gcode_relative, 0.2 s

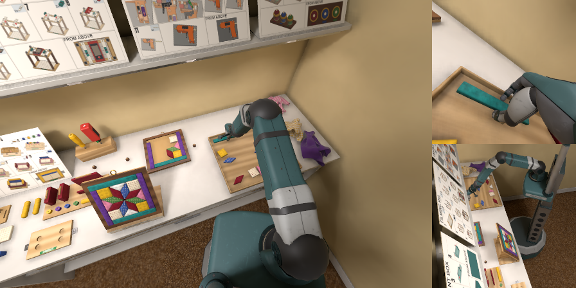R 659 211 21, -1 4 -100, 97 26 0, 15, tips 15 26 124, 16 68 125, 7 44 74. Base. Head 9 56. Camera 10 184 896, 55 9 -83, 15 -99 0

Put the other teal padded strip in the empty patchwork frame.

G91 G1 X0.0 Y0.0 Z0.0 A0.0 B0.0 C0.0 S8.3
M100 (thumb) 0.1 3.9 0.0
M100 (index) 0.1 -5.1 0.0
